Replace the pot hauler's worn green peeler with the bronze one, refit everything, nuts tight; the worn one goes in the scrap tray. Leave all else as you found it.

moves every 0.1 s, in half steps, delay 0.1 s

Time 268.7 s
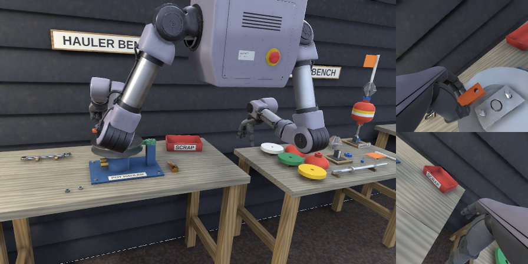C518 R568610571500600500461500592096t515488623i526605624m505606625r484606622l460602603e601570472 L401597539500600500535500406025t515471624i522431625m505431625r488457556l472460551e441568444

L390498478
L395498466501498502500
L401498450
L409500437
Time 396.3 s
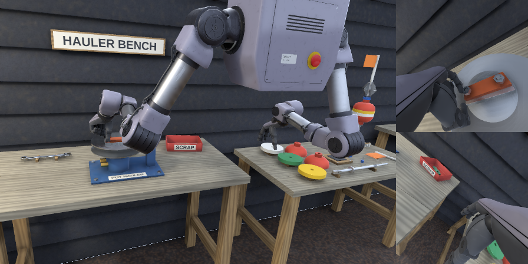C518 R594610566500600500461500592096t515488623i526605624m505606625r484606622l460602603e628570468 L408607529499600500562500421011t515472608i522435610m505457574r489459565l473463559e464566440

L521502551
L491502530i500503499
L459498496
L460498464i500499500
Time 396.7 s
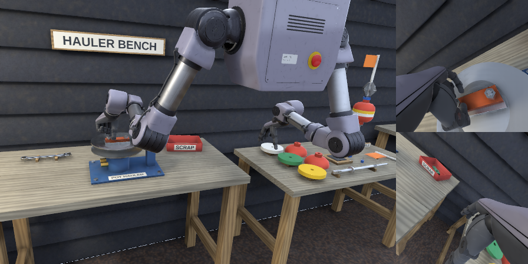C518 R594610566500600500461500592096t515488623i526605624m505606625r484606622l460602603e628570468 L410607537500600500562500421012t516473609i522435610m505457574r489459565l473463559e468569448

L482498450i500499500
L512500471
L539502506
L537502535
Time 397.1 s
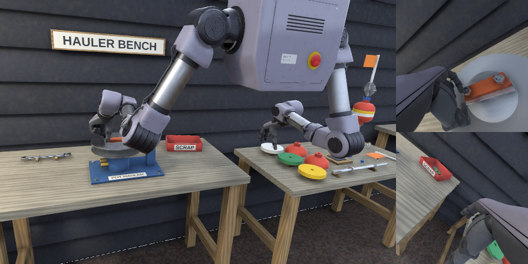C518 R594610566500600500461500592096t515488623i526605624m505606625r484606622l460602603e628570468 L409607529499600500562500421012t515472608i523434610m505457574r489459565l473463559e464566440

L520500549i500504499
L489500531
L461500494
L460500464
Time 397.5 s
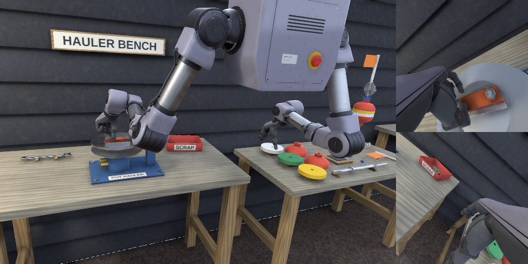C518 R594610566500600500461500592096t515488623i526605624m505606625r484606622l460602603e628570468 L410607537500600500562500421012t516473609i523435610m505457574r489459565l473463559e468569448

L482498450
L511498469
L539502506
L537502535
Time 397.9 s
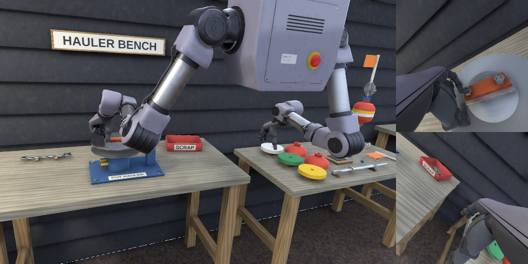C518 R594610566500600500461500592096t515488623i526605624m505606625r484606622l460602603e628570468 L408607529499600500562500421011t515472608i523435610m505457574r489459565l473463559e464566440

L521502551
L492502532
L461500494
L460498464
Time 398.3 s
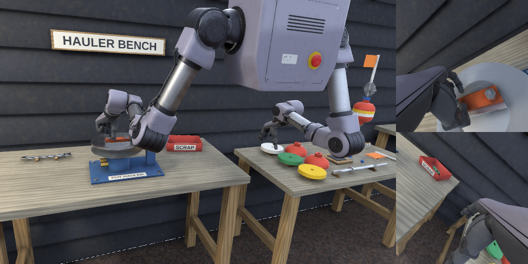C518 R594610566500600500461500592096t515488623i526605624m505606625r484606622l460602603e628570468 L410607537500600500562500421012t516473608i522435610m505457574r489459565l473463559e468569448

L482498450
L511500469
L540502503
L537502535
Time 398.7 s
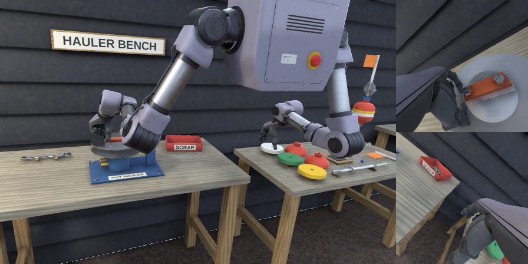C518 R594610566500600500461500592096t515488623i526605624m505606625r484606622l460602603e628570468 L408607529499600500562500421011t515472608i523435610m505457574r489459565l473463559e464566440

L521500551
L492502532
L461498494
L460498464
